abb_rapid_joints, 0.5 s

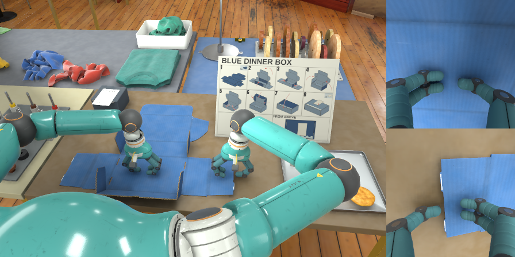R joints 65 71 -54 102 85 -79 -46, 474 -282 10, 0 13 -99, 1 99 13, 32, tips 0 -25 129, 12 24 131, -12 24 131. L joints 93 34 -79 88 82 -79 -18, 484 14 -1, 1 -3 -100, 4 100 -3, 22, tips 0 20 126, 12 -19 128, -12 -19 128. Torso joints 449. Base. Camera -206 -256 805, 75 10 -65, 9 -99 -5
T_ROB_R: MoveAbsJ [65.0,71.0,-53.8,101.7,85.4,-79.3,-46.2], vmax, fine, tool0;
T_ROB_R: g_MoveTo 32.1;
T_ROB_R: Set_thumb [0.0,-25.1,129.4];
T_ROB_R: Set_index [11.5,24.0,130.6];
T_ROB_R: Set_middle [-11.5,24.3,130.9];
T_ROB_L: MoveAbsJ [92.6,34.0,-79.0,87.7,81.5,-78.9,-18.4], vmax, fine, tool0;
T_ROB_L: g_MoveTo 21.9;
T_ROB_L: Set_thumb [0.0,20.1,125.6];
T_ROB_L: Set_index [11.5,-19.2,127.6];
T_ROB_L: Set_middle [-11.5,-18.8,127.9];
Set_torso [449.2];
Set_base [0.0,0.0,0.0];

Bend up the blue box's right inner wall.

T_ROB_R: MoveAbsJ [65.9,69.7,-54.0,102.1,84.6,-79.9,-44.3], vmax, fine, tool0;
T_ROB_R: g_MoveTo 31.8;
T_ROB_R: Set_thumb [0.0,-25.3,129.5];
T_ROB_R: Set_index [11.5,24.1,130.5];
T_ROB_L: MoveAbsJ [91.7,33.7,-79.8,87.2,81.0,-78.3,-18.7], vmax, fine, tool0;
T_ROB_L: g_MoveTo 27.0;
T_ROB_L: Set_thumb [0.0,23.0,129.4];
T_ROB_L: Set_index [11.5,-21.3,130.6];
T_ROB_L: Set_middle [-11.5,-21.1,129.9];
Set_torso [448.3];
Set_base [0.0,-0.1,0.0];
